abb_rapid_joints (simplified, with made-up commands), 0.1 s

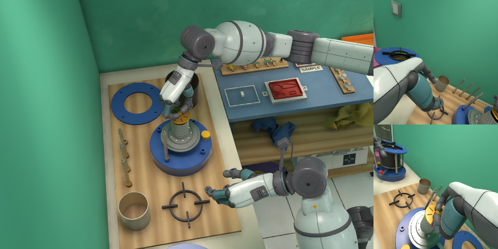R joints 83 46 -35 86 77 -78 -6, 833 -294 1029, -7 15 -99, 83 55 3, 1, tips 24 41 133, 27 70 135, 9 55 79. L joints 67 20 -39 126 7 -95 104, 734 -14 1079, 49 -59 -64, -77 -64 0, 31, tips 21 -23 153, 22 -94 155, 9 -55 93. Torso joints 441. Base. Camera 852 490 2049, -3 -59 -81, -100 7 -1
T_ROB_R: MoveAbsJ [82.9,45.8,-35.4,86.3,77.2,-77.8,-5.8], v10, fine, tool0;
T_ROB_R: g_MoveTo 0.7;
T_ROB_R: Set_thumb [24.1,41.3,132.7];
T_ROB_R: Set_index [27.3,69.8,135.4];
T_ROB_R: Set_middle [8.6,55.0,78.9];
T_ROB_L: MoveAbsJ [67.3,20.1,-38.7,125.6,6.8,-95.2,103.7], v10, fine, tool0;
T_ROB_L: g_MoveTo 31.3;
T_ROB_L: Set_thumb [21.2,-22.6,153.4];
T_ROB_L: Set_index [21.8,-93.9,155.2];
T_ROB_L: Set_middle [8.7,-54.7,92.8];
Set_torso [441.4];
Set_base [0.0,0.0,0.0];

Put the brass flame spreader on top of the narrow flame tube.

T_ROB_R: MoveAbsJ [82.3,45.9,-35.1,86.2,77.5,-77.2,-6.0], v40, fine, tool0;
T_ROB_R: g_MoveTo 0.0;
T_ROB_R: Set_thumb [25.5,50.0,129.6];
T_ROB_R: Set_index [29.6,60.5,131.0];
T_ROB_R: Set_middle [8.6,55.1,78.8];
T_ROB_L: g_MoveTo 31.2;
T_ROB_L: Set_thumb [21.4,-22.3,153.4];
T_ROB_L: Set_index [21.8,-94.1,155.2];
T_ROB_L: Set_middle [8.6,-54.7,92.9];
Set_base [-0.1,0.2,0.0];
